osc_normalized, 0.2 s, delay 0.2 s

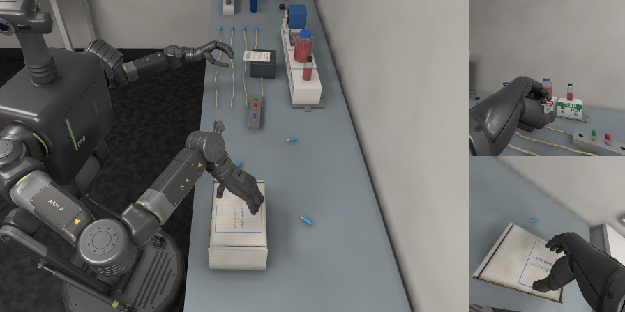R 511 -35 171, -16 1 -99, 98 11 -16, 80, tips 15 -1 125, 21 94 126, 4 94 126, -13 95 122, -28 96 106. L 296 647 150, 90 -8 -43, -38 -64 -67, 24, tips 15 -27 125, 21 -66 125, 4 -67 125, -12 -67 121, -27 -69 110. Base. Camera 670 -670 1018, -18 67 -72, 97 26 0

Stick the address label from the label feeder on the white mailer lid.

[0.002, 0.001, -0.001, 0.000, 0.000, 0.000, -0.66, 0.000, 0.000, 0.000, 0.000, 0.000, 0.000, 0.000, 0.000, 0.000, 0.000, 0.000, 0.000, 0.000, 0.000, 0.000, -0.022, 0.293, -0.139, 0.314, 0.040, 0.053, 0.50, 0.000, 0.000, 0.000, 0.000, 0.000, 0.000, 0.000, 0.000, 0.000, 0.000, 0.000, 0.000, 0.000, 0.000, 0.000, 0.000, 0.000, 0.000]
